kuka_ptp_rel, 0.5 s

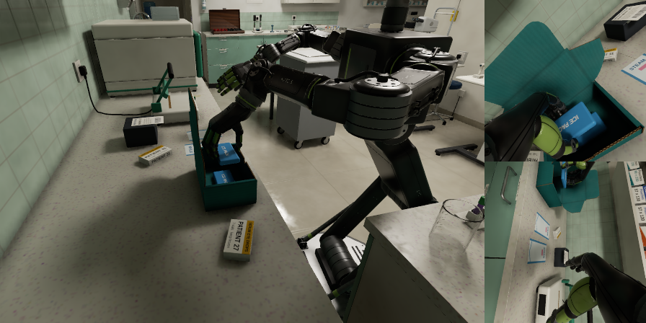R joints 118 84 -126 131 36 -36 8, 481 -306 146, 64 -32 -70, 55 82 13, 96, tips 15 -12 123, 21 106 124, 4 106 125, -13 107 122, -28 104 102. L joints 90 43 -90 109 54 -81 76, 529 163 113, -1 2 -100, -99 -13 1, 50, tips 16 -14 124, 21 -79 126, 4 -78 125, -12 -78 122, -28 -75 109. Torso joints 453. Base. Camera 556 830 464, -10 -86 -50, -99 11 0

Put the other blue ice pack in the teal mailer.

R: PTP_REL {A1 -0.02, A2 -0.02, A3 -0.01, A4 -0.08, A5 0.02, A6 0.07, A7 -0.02}
L: PTP_REL {A1 -0.07, A2 -1.44, A3 0.09, A4 -1.27, A5 -0.02, A6 -0.35, A7 0.40}
L: GRIP(34.9)
L: SET_thumb({thumb_x -0.9, thumb_y -0.5, thumb_z 0.1})
L: SET_middle({middle_x 0.4, middle_y 0.8, middle_z -1.0})
